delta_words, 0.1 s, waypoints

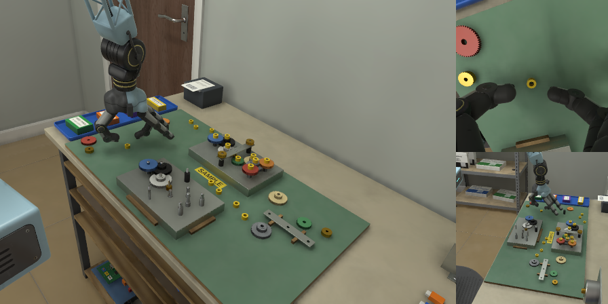R -249 551 892, -5 99 10, 91 0 42, 43, tips 0 -35 158, 30 124 157, 0 32 160, -30 125 157. Camera 596, 5 54 84, 99 -10 0

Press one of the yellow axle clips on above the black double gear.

R down 8 away 1 tipaway 1 close 1t500500500i500500500m500500500r500500500
